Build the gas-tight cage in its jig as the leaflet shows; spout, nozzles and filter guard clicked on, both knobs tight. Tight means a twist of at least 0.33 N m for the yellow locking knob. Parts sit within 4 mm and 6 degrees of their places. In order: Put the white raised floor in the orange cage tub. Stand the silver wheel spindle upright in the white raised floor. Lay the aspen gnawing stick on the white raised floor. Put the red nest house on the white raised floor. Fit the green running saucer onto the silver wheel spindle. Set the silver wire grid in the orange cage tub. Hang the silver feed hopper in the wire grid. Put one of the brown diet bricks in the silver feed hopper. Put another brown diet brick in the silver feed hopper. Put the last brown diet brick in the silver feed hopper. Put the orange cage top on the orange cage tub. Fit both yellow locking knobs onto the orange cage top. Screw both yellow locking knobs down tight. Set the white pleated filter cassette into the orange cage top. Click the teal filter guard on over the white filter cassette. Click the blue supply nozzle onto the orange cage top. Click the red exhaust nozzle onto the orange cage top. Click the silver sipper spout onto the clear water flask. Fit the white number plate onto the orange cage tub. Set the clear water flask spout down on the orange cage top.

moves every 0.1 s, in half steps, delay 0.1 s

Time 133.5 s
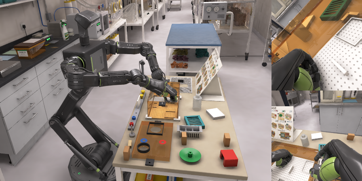C526 R524657569513576563598500479011t515528624i515565625m506544575r490540566l479539559e420614523 L550711624500600501410499543000t518465606i519447607m506456571r490460563l479461557e513635705

Lm500500497r500500497l500500498
Lm500500497r500499497l500500498
hold
L498500501m500500497l500499498
hold
Lm500499498r499499499
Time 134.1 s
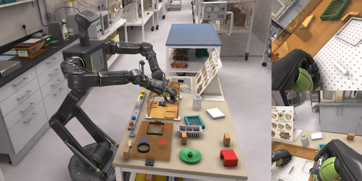C526 R524657569513576563598500479011t515528624i515565625m506544575r490540566l479539559e420614523 L550711624500600501410499543000t518465606i520447607m507456566r490459559l479460553e513635705

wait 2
L498496501
L498492501
L498488501i500504498r500499499l500499500
L498486501t500498500i500503499m500500501r500499500
Lm500501502r500500501l500500501
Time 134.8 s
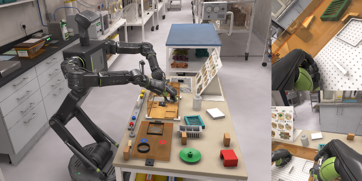C526 R524657569513576563598501479011t515528624i515565625m506544575r490540566l479539559e420614523 L549710624500600501410499543000t518465606i519447608m507455564r490458558l478459552e513635705

Lm500501503r500500502l501501502
Lt500498499
hold
hold
L493498494
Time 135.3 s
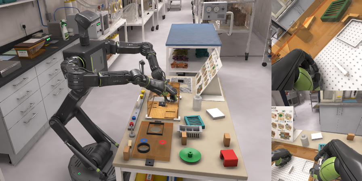C526 R524657569513576563598501479011t515528624i515565625m506544575r490540566l479539559e420614523 L549709624500600501410499543000t518465606i519447608m507456567r490458560l479460554e513634705

L486498484
L483498477
L482498475
L481500478
L483502481
